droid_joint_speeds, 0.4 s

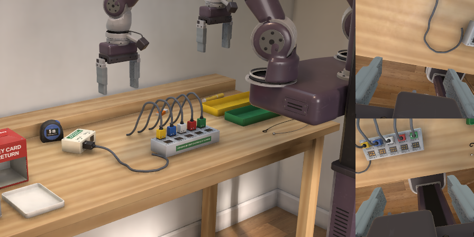R joints -35 22 16 87 0 55 35, 410 58 327, 0 0 -100, 0 -100 0, 94. L joints 34 27 16 95 0 42 -34, 402 422 260, 0 0 -100, 0 -100 0, 94. Torso joints 784. Camera -884 1323 715, 71 -62 -33, -65 -76 3

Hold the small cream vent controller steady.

[0.00, 0.00, 0.00, 0.00, 0.00, 0.01, 0.00, 0.00, -0.13, 0.15, 0.03, -0.13, -0.04, -0.16, -0.14, 0.09, 0.000]
